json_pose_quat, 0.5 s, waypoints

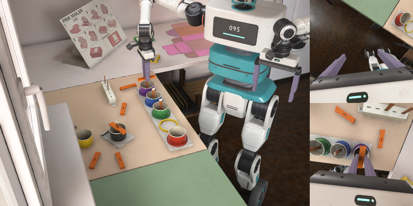R 244 -409 102, 0 0 -100, -60 -80 0, 21. L 358 257 298, 0 0 -100, 0 -100 0, 128. Base. Camera 1559 535 1079, -67 -46 -58, -55 84 -3
{"right": {"position": [0.244, -0.409, 0.102], "rotation": [0.001, -0.948, 0.319, -0.001], "gripper": 0.021}, "left": {"position": [0.358, 0.257, 0.298], "rotation": [0.000, 1.000, 0.001, 0.000], "gripper": 0.128}, "base": [0.000, 0.000, 0.000]}

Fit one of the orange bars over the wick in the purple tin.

{"right": {"position": [0.244, -0.409, 0.089], "gripper": 0.012}}
